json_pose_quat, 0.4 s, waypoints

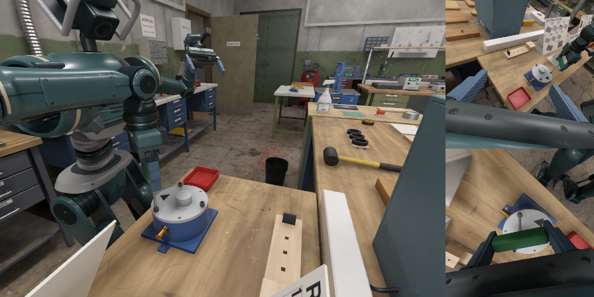R 303 -239 186, 0 -1 -100, -65 76 -1, 79. L 348 193 394, 45 -74 -50, -83 -56 8, 110. Base. Camera 534 -627 443, -14 90 -40, 99 16 0
{"right": {"position": [0.303, -0.239, 0.186], "rotation": [0.000, -0.344, 0.939, -0.005], "gripper": 0.079}, "left": {"position": [0.348, 0.193, 0.394], "rotation": [0.262, 0.774, -0.390, 0.424], "gripper": 0.110}, "base": [0.000, 0.000, 0.000]}

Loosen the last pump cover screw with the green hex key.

{"right": {"position": [0.303, -0.239, 0.190], "rotation": [0.001, -0.294, 0.956, -0.004], "gripper": 0.070}, "base": [0.000, 0.000, 0.001]}
